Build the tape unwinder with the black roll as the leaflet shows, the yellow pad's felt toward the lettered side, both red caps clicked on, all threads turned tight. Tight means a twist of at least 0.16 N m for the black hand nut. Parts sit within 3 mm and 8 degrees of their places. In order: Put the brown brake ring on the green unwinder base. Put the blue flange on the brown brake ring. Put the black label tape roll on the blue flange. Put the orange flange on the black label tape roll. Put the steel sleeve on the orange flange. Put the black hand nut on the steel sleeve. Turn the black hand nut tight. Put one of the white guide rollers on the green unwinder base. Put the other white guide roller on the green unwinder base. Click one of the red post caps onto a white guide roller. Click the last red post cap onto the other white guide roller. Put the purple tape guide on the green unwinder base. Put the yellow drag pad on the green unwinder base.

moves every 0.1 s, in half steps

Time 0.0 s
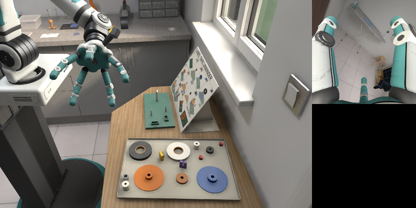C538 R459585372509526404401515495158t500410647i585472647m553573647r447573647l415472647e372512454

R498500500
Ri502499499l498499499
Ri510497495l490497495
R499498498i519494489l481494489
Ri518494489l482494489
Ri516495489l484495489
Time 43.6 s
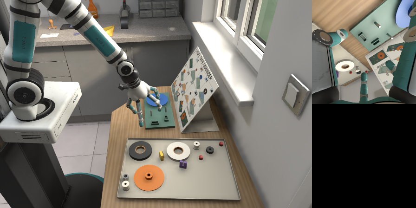C538 R487675460532594511594467502115t500435646i613463629m539553646r461553646l392465633e408536434

R482512397505560522500
R483514399502560527500
R482518403501558531500
R482524405498558533500
R485536410499554531500
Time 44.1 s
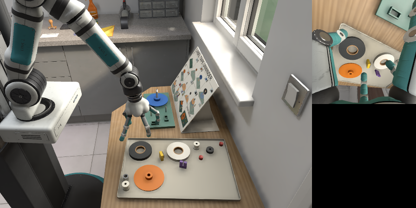C538 R482680435511599501587492451115t500435646i613463629m539553646r461553646l392465633e412537428

R487550419498548526500
R490558440498536518500
R493554468498518508500
R497540489500506502500
R497518497
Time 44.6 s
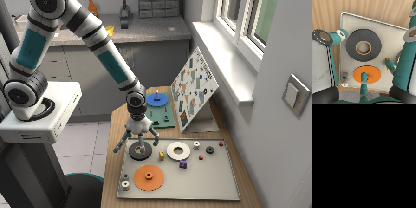C538 R480694424499600500574501433115t500435646i613463629m539553646r461553646l392465633e426544424

hold
hold
hold
R496522499
R496546499
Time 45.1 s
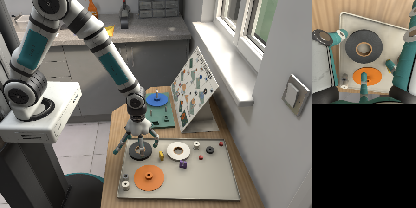C538 R480697424500600500574500433115t500435646i613463629m539553646r461553646l392465633e428545424

R496552499
R496540499
R496522499
hold
hold
hold
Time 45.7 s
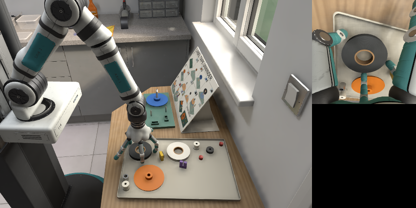C538 R480704424500600500574500433115t500435646i613463629m539553646r461553646l392465633e435550424

Rt500505500m497497500r503497500
Rt500506500m496495500r503495500
Rr503495500
Rm497495500r503495500
Rm497496500r503496500
Rt500503500m497496500r503496500
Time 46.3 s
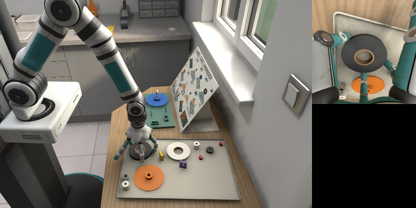C538 R480704424500600500574500433101t500440646i613463629m534547646r466547646l392465633e435550424

Rt500504500m499500500r503496500
Rt500503500m498498500r502498500
Rt500511499i496501504m494492499r506492499l498499498
Rt500519497i494502505m489485498r510486498l501500501
R499486498t500521496i494502505m488484497r512484497l504501503
R498464500t500522496i494502505m487483497r513483497l505501504
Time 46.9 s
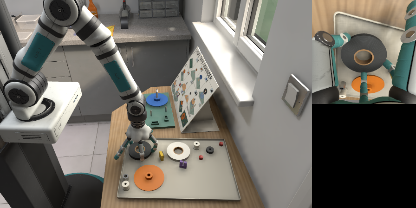C538 R480703424500600500574500433096t500443646i608465634m533545646r467545646l394466635e434550424

R499436506500496498500i494502505l505502504
R503412515500490498500i494502505l506502504
R508406537500476500500i494502504l503501502
R513412565500460502500i494502504l502500501
R518430587500446502500i494502504l504501502
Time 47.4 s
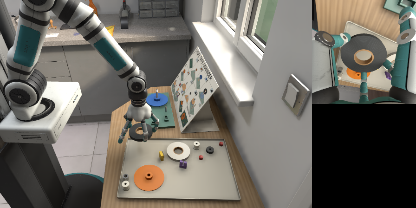C538 R482681435500600500587500451096t500443646i599468640m533545646r467545646l400467640e419540427

R519452599500438500500i494502504
R520472604502434500500l504502503
R520482604502434500500l505502503
R520486604502434500500
R520486604502434500500l501500500
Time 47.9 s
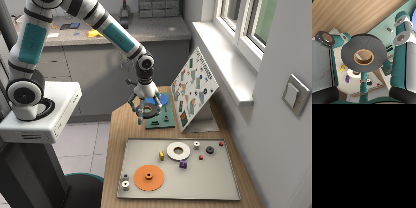C538 R488675463500600500600500510096t500443646i594470644m533545646r467545646l407470644e418541437

R520486604502436500500l501500500
R520488604500436500500
R520488604500434500500l503501501
R520486604502434499500
R518486603502436499500
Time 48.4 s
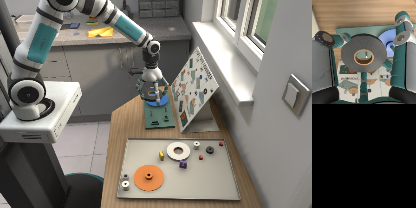C538 R494672491500600499576500565096t500443646i594470644m533545646r467545646l410471645e423546449

R518490603502436500500
R519500599502438500500
R519512593502442500500
R512530569502456500500
R505548538502474499500m486484497r514484497l501500500
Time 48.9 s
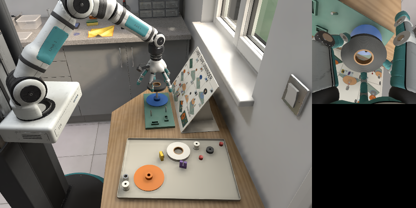C538 R498676514499600499536501593096t500443646i594470644m533545646r467545646l410471645e430556461

R501556513502490499500
R500550502
R499544498
R499540498
R499536498
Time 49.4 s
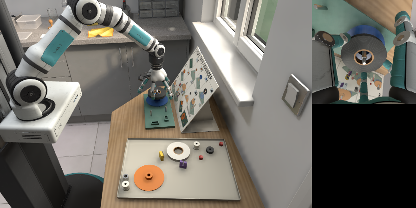C538 R498689515500600500534500594096t500443646i594470644m533545647r467545647l411471645e434563466

R499526498
R499514498
hold
R499498498
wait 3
R496496499
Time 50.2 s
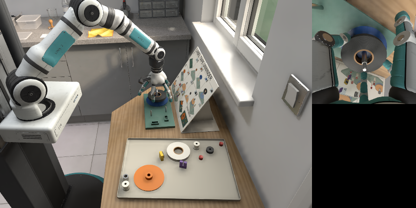C538 R498692515500600500534500594096t500443646i594470644m533545647r467545647l411471645e436565467

R496500501
R498504500
R498508500
R499508498
R499510498
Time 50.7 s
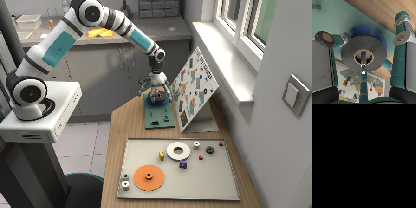C538 R498694515500600500534500594096t500443646i594470644m533545647r467545647l411471645e436566467

R499512498
R499514498
R499498498
hold
hold
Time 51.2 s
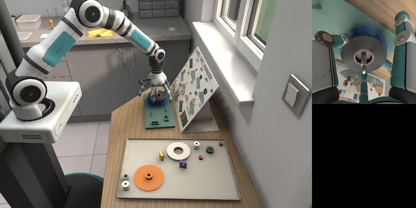C538 R498694515500600500534500594096t500443646i594470644m533545647r467545647l411471645e436566467

Rm485484496r514484496
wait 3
R497504497
R497508497
R497512497
R497516497
R495520497500498500500
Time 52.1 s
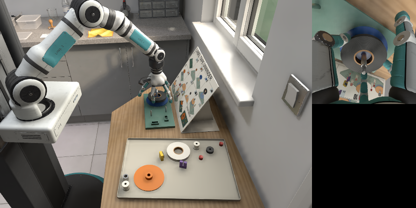C538 R498694515500600500534500594096t500443646i594470644m533545646r467545646l411471645e436566467

R500498500500500500500m488483496r512483496
R499498498
hold
hold
R497500497
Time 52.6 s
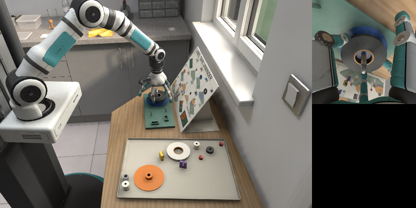C538 R499694516500600500534500594096t500443646i594470644m533545646r467545646l411471645e436566467

hold
Rt500522496m487484497r512484497
R497496497
R495488497
R497486497
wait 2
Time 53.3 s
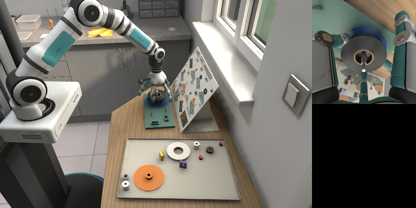C538 R498693515500600500534500594096t500443646i594470644m533545646r467545646l411471645e436565467

R499496498
hold
hold
R498496500
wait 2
R499496498
R497498497
R497502497
R497506497
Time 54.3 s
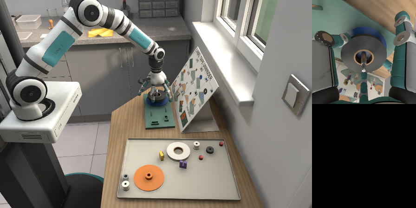C538 R498693515500600500534500594096t500443646i594470644m533545646r467545646l411471645e435565467

R499508498
R499510498
R498510500
R498510500
R498508500
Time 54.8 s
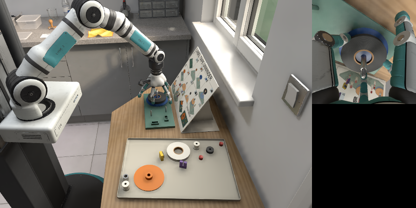C538 R498696515500600500534500594096t500443646i594470644m533545646r467545646l411471645e436567468

R499508498
R499506498
Rm486485497r513484497
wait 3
Rt500521496m487485497r513485497
Rt500510499m494493499r506493499
Rt500499500m500500501r500500501
Rm500501500r500501500
Rm500501500
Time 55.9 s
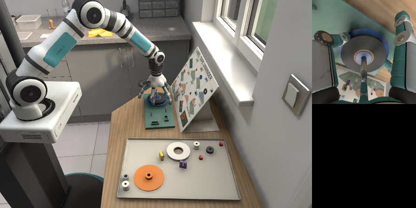C538 R498697515500600500534500594100t500441646i594470644m534547647r466547647l411471645e437567468

Rt500499500r500501500
Ri501500499m501501500r499501500l498500499
Rt500495500i503499498m503504500r497504500l496499498
Rt500495500i511496493m504506500r496505500l486496493
Rt500496500i513496491m503504500r497504500l486495492
Rt500499500i513496490r499502500l484495489
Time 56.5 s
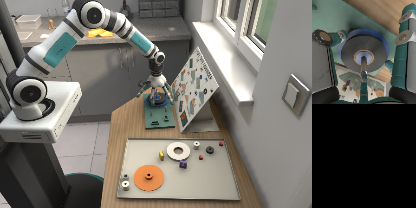C538 R498698515500600500534500594111t500436646i603467638m538552647r463551647l400468639e437568468

Ri508497493l489496491
Ri508497493l491497493
Ri506498494
Ri504499497
Ri503499497l499500499
